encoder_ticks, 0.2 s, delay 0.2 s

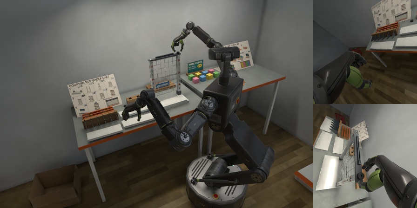R joints 125 41 -85 54 105 -92 -12, 554 -298 1205, 1 0 -100, 86 52 0, 40, tips 15 19 124, 24 74 125, 6 74 125, -10 40 66, -22 39 60. L joints 116 97 -79 111 80 -87 26, 378 504 1050, 9 2 -100, -96 -27 -9, 56, tips 15 -11 124, 21 -82 125, 4 -83 125, -13 -82 122, -27 -85 109. Torso joints 310. Base. Camera -404 1220 1798, 54 -65 -53, -80 -60 -7
3473,2510,1086,2657,3240,1000,1917,40,15,19,124,24,74,125,6,74,125,-10,40,66,-22,39,60,3365,3149,1147,3306,2960,1053,2347,56,15,-11,124,21,-82,125,4,-83,125,-13,-82,122,-27,-85,109,310,0,0,2048

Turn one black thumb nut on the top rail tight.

3457,2534,1090,2701,3237,1017,1933,40,15,19,124,24,74,125,6,74,125,-10,40,67,-21,39,60,3365,3149,1147,3306,2960,1053,2347,57,15,-10,124,21,-83,125,4,-83,125,-13,-82,122,-27,-85,109,310,0,0,2048
